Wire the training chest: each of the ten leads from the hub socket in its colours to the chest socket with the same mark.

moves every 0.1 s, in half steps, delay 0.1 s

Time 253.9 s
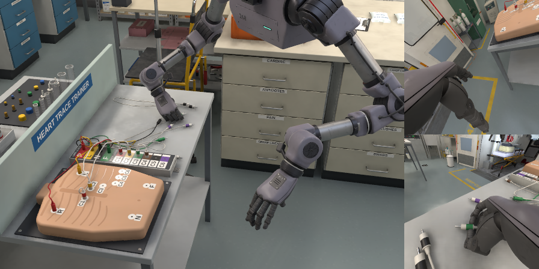C533 R473759673541588525535510407003t517533608i522558609m505544575r489540566l473538559e504672706 L548724489500600500582500558096t515512623i526395624m505394625r484394622l460398603e640665540

Rt500505498i500495498m500500497r500500497l500500498
Rt500508497i500492496
Rm500500497r500500497l500500497
Ri500494497m500500497r500500497
Rm500500497r500500497l500500498
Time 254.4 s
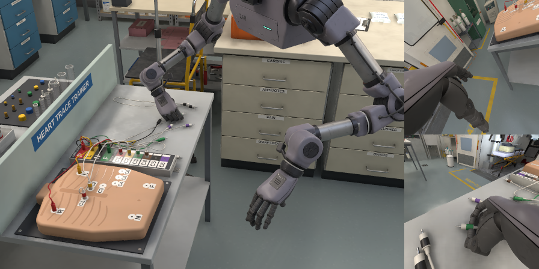C533 R473759673541588525535510407001t517534607i522556608m505544572r489540563l473538557e504672706 L548724489500600500582500558096t515512623i526395624m505394625r484394622l460398603e640665540

Rm500500497r500500497l500500498
hold
Rm500500497r500501497l500500498
R502498500t500511496i499490495m500500497l500501498
R502488500t501512496m500500497l500501498
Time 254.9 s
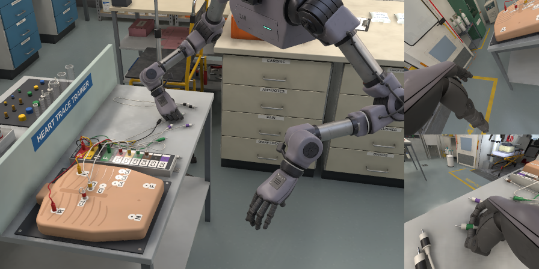C533 R473759673541588525535510407001t516534607i522556608m505544567r488540558l473538554e505672706 L548724489500600500582500558096t515512623i526395624m505394625r484394622l460398603e640665540

R494474504498502502500t501512495i499489494m500500497r500501499l500501498
R485460511t502509497i499492497m500501498r500501499l500501498
R469456522496500506500t502507497i500493497r500501499
R456460531493498509500t502505498i500495498m500501499r500501499l500501499
R448464537489498511500r500501499
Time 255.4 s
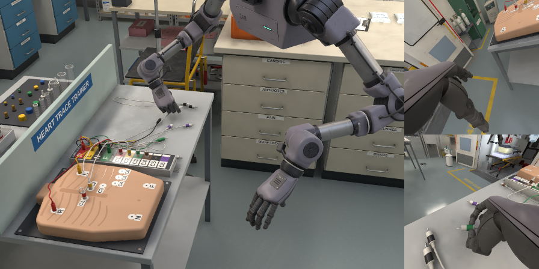C533 R468751676538590523534510406001t514534608i522556609m505545563r488542556l472539551e501665714 L548723489500600500582500558096t515512623i526395624m505394625r484394622l460398603e640665540

R446466540489500511500
R444464534489500513500
R441462524489500515500
R441460510487500517500
R442460496483500519500
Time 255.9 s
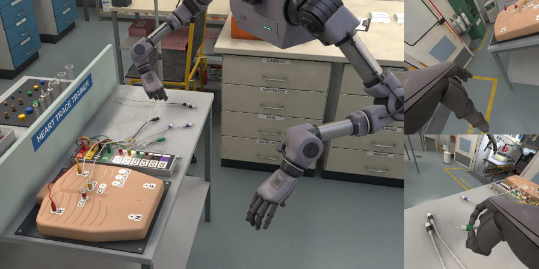C533 R453742684527595514534504406001t515534608i522556609m505545562r488543556l472540551e490649723 L548723489500600500582500558096t515512623i526395624m505394625r484394622l460398603e640665540

R445462484483498521500
R448464477483498521500
R459470479485498517500
R471480486491500511500
R485490491494500506500
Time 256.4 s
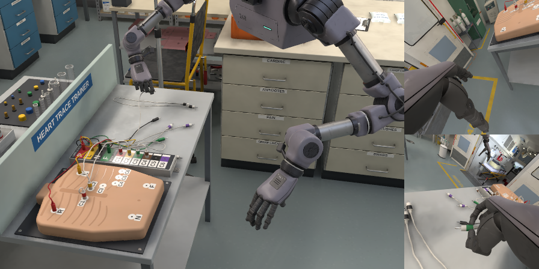C533 R440732679510599501535497406001t515534608i522556609m505545562r488543556l472540551e481636725 L548723489500600500582500558096t515512623i526395624m505394625r484394622l460398603e640665540

hold
hold
hold
hold
R499498490
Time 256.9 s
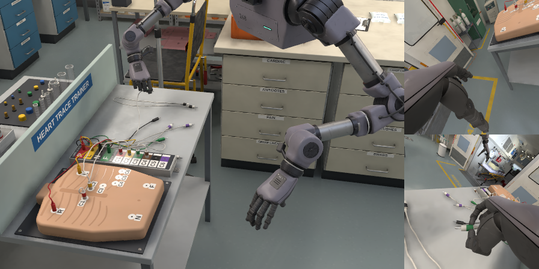C533 R438732678508600499535496406001t515534608i522556609m505545562r488543556l472540551e480635726 L548723489500600500582500558096t515512623i526395624m505394625r484394622l460398603e640665540

R496496476496500502500
R493496452494500506500
R489494431491500511500
R486492411489500515500
R483490401487500517500
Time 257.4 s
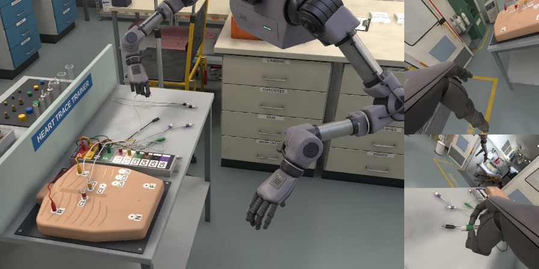C533 R436731667503600494535494407001t515534608i522556609m505545562r488543556l472540551e482639724 L548723489500600500582500558096t515512623i526395624m505394625r484394622l460398603e640665540

R483488395487500517500
R483488391487498517500
R483490393487498517500t501507497
R483490393487500517500t501506498
R483490395487500515500
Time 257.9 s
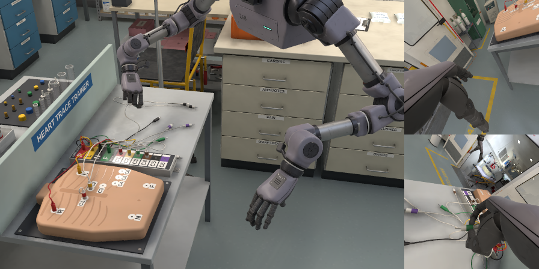C533 R431728638488598483538489408001t514534608i522556609m505545562r488543556l472540551e487658714 L548723489500600500582500558096t515512623i526395624m505394625r484394622l460398603e640665540

R483490395487500515500
R481490393485500517500
R483490393487500517500
R483492395487498517500
R483494393487498515500
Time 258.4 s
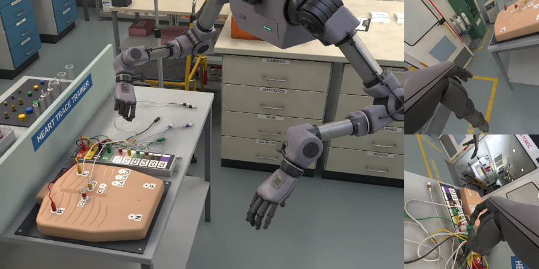C533 R426725610475592472540483410001t514534608i522556609m505545562r488543556l472540551e493678691 L548724489500600500582500558096t515512623i526395624m505394625r484394622l460398603e640665540

R483498393489500515500
R483498395491500515500t502507497
R485500391489500513500
R485502391489500513500t502508496i499493497
R485504395491500513500t502510496i499492496
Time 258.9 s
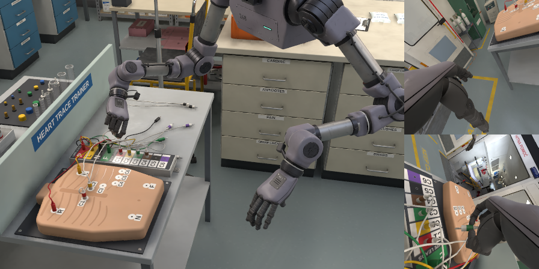C533 R421724581464585462543479412001t514534608i522556609m505545562r488543556l472540551e495687661 L548723489500600500582500558096t515512623i526395624m505394625r484394622l460398603e640665540

R485504393491500513500t502511495i499491495
R483504391491500513500t503512494i499490494
R483504391491500511500t503513493i499489493
R483504397491500511500
R485510399491500511500t504514493i499488493
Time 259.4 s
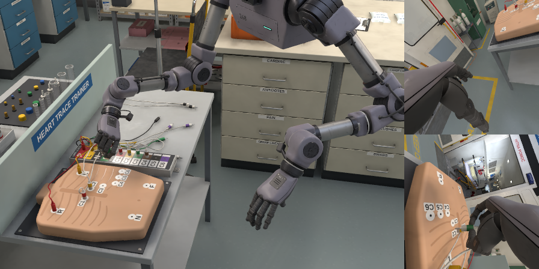C533 R416725552456578455546476414000t514535608i522555609m505545562r488543556l472540551e494684636 L548723489500600500582500558096t515512623i526395624m505394625r484394622l460398603e640665540

R489524425495500508500
R495538452496500506500
R497540482
R500532496
R498518502t503512495i499489494
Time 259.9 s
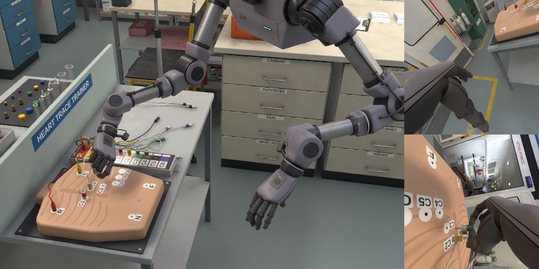C533 R414732538451573452547476415000t514535608i522555609m505545562r488543556l472540551e488678623 L548723489500600500582500558096t515512623i526395624m505394625r484394622l460398603e640665540

Rt503508497i500493497
Rt503506497i500494497
hold
Rt502507497
R502506500494500494500
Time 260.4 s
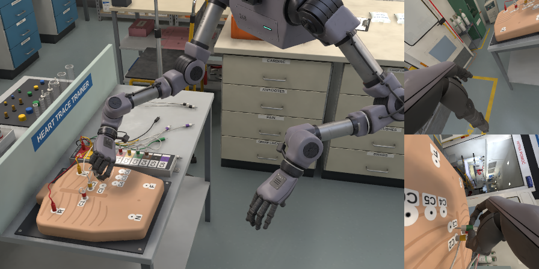C533 R414734538451573452547476415001t515534608i522555609m505545562r488543556l472540551e487677623 L548723489500600500582500558096t515512623i526395624m505394625r484394622l460398603e640665540

R504512500489500489500
R500514498491500493500
R498512494
R497510492
R498506494
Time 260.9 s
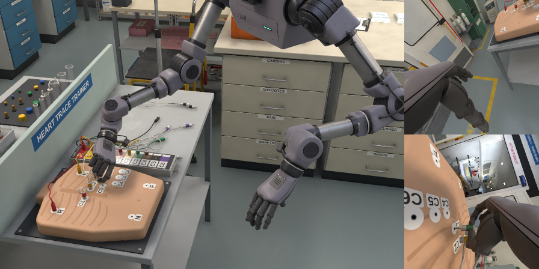C533 R414737537455572448546469417001t514534609i522555609m505545562r488543556l472540551e484676623 L548723489500600500582500558096t515512623i526395624m505394625r484394622l460398603e640665540

R502504500
R506502506
R511502509
R511502511
R511502511t502508497
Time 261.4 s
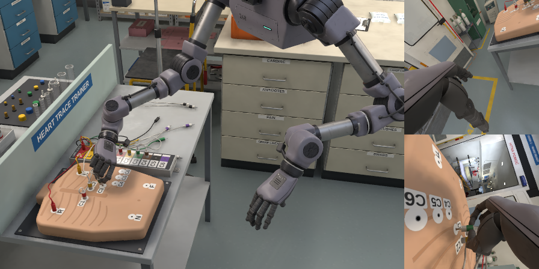C533 R415737538455572448546469417001t514534609i522555609m505545562r488543556l472540551e484676624 L548723489500600500582500558096t515512623i526395624m505394625r484394622l460398603e640665540

R511502511t503509496i500493496
Rt503511495i499491495
R502502502t503509496i499493496
Rt503507497i499494497
hold
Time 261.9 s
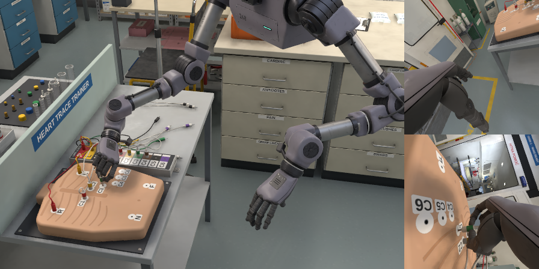C533 R416737539455572448546469417001t513534609i522555609m505545562r488543556l472540551e487678626 L548723489500600500582500558096t515512623i526395624m505394625r484394622l460398603e640665540

Rt503509496i499493496m500500501
R500506502500500498500t504514493i499488493r500500501l500500501
R500512504t506520489i499483488
R500518506498500498500t506523487i498480486
R503524508496500496500t507525485i498478483l500500499
